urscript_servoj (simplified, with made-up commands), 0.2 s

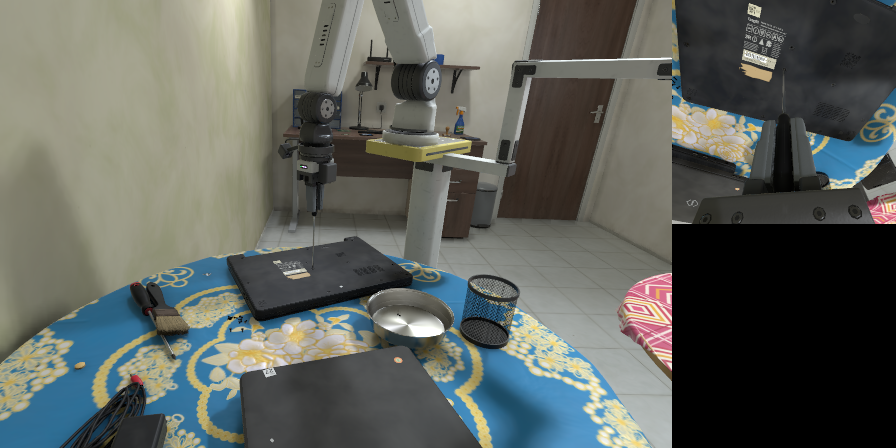R joints 2 30 134 0 17 -99, 416 -12 172, 0 0 -100, -99 -11 0, 11. Camera 924 524 401, -69 -64 -34, -69 72 4
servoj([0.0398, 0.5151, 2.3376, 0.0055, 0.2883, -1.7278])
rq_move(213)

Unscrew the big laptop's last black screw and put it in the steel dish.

servoj([0.0374, 0.5160, 2.3354, 0.0043, 0.2890, -1.2880])
rq_move(255)
